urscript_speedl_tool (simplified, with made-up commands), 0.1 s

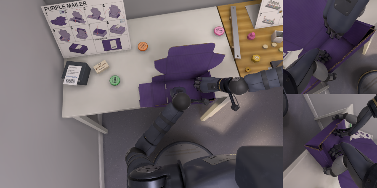R 258 908 375, 12 81 57, -97 21 -9, 51, tips 15 14 125, 21 80 126, 4 79 125, -12 80 122, -28 82 109. L 123 927 291, -1 98 -18, -8 -18 -98, 54, tips 15 -15 125, 21 -82 126, 4 -84 125, -12 -81 122, -28 -83 109. Base. Camera 1772, -8 94 34, 100 8 0

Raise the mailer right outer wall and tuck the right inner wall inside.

right: speedl(in_tool([0.000, 0.000, 0.000, 0.00, 0.00, 0.00]), a=5)
right: rq_move(122)
right: set_thumb([0.000, 0.000, 0.000])
right: set_index([0.000, 0.000, 0.000])
right: set_middle([0.000, 0.000, 0.000])
right: set_ring([0.000, 0.000, 0.000])
right: set_little([0.000, 0.000, 0.000])
left: speedl(in_tool([0.000, 0.000, 0.000, 0.00, 0.00, 0.00]), a=5)
left: rq_move(139)
left: set_thumb([0.000, -0.023, -0.001])
left: set_index([0.000, 0.000, 0.000])
left: set_middle([0.000, 0.000, 0.000])
left: set_ring([0.000, -0.055, 0.000])
left: set_little([0.000, -0.050, 0.001])
set_base([0.000, 0.000, 0.00])
